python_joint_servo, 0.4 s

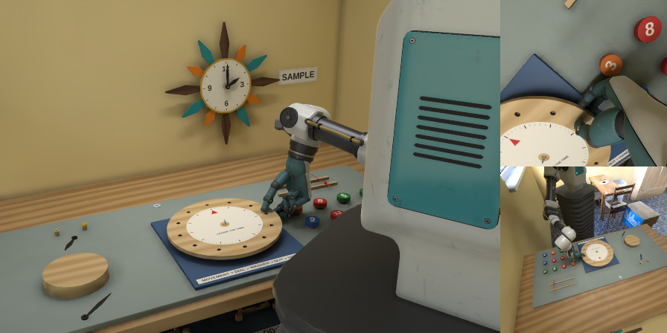R joints 18 37 78 54 -92 109, 470 -403 53, 34 77 -55, -22 -50 -84, 12, tips 15 40 122, 23 68 125, 6 66 125, -11 43 56, -22 42 51. Torso joints 451. Base. Camera -109 524 590, 52 -77 -37, -83 -56 0
arm.servo_j([0.308, 0.640, 1.368, 0.943, -1.610, 1.898])
arm.gripper.move(0.012)
arm.move_thumb(0.015, 0.040, 0.122)
arm.move_index(0.023, 0.068, 0.125)
arm.move_middle(0.006, 0.066, 0.125)
arm.move_ring(-0.011, 0.043, 0.056)
arm.move_little(-0.022, 0.042, 0.051)
torso.move(0.451)
base.move(0.000, 0.000, 0.000)

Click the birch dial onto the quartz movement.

arm.servo_j([0.309, 0.675, 1.451, 0.885, -1.709, 1.946])
arm.gripper.move(0.014)
arm.move_thumb(0.015, 0.034, 0.123)
arm.move_index(0.023, 0.063, 0.125)
arm.move_ring(-0.010, 0.042, 0.058)
arm.move_little(-0.022, 0.041, 0.052)
